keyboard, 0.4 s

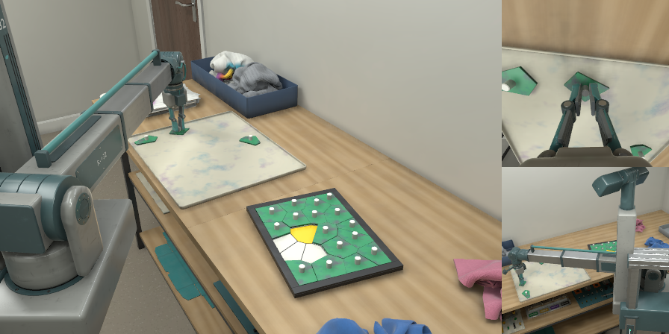R -277 715 1538, 0 100 0, 79 0 62, 12. Base. Camera 743, -2 50 87, 100 3 0

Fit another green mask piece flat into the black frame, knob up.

> r11 x12
